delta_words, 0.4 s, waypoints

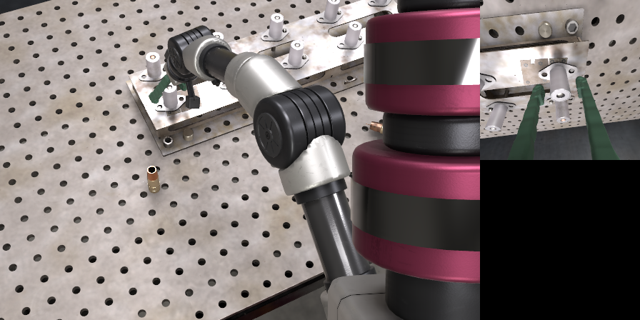R -113 1032 878, -24 89 38, -84 0 -54, 58. Camera 1138, 4 83 56, 100 -4 0

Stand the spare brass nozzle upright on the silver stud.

R right 5 up 60 near 43 ccw 1
